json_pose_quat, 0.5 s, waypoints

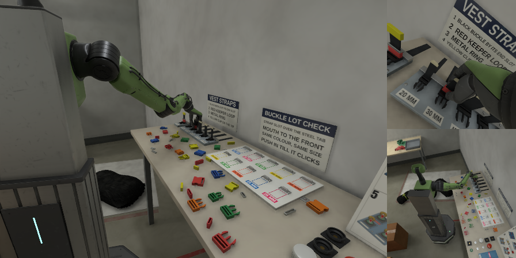R 575 -592 48, 2 -2 -100, 38 -92 3, 9, tips 15 34 124, 24 60 125, 7 58 125, -11 43 55. Base. Camera -642 -326 439, 93 -19 -32, -20 -98 1
{"arm": {"position": [0.575, -0.592, 0.048], "rotation": [0.013, 0.981, 0.194, 0.010], "gripper": 0.009, "thumb": [0.015, 0.034, 0.124], "index": [0.024, 0.060, 0.125], "middle": [0.007, 0.058, 0.125], "ring": [-0.011, 0.043, 0.055]}, "base": [0.000, 0.000, 0.000]}

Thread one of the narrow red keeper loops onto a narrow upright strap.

{"arm": {"position": [0.559, -0.586, 0.124], "rotation": [0.040, 0.985, 0.166, 0.003], "gripper": 0.020, "thumb": [0.015, 0.029, 0.124], "index": [0.024, 0.064, 0.125], "middle": [0.007, 0.065, 0.126], "ring": [-0.010, 0.040, 0.065]}}
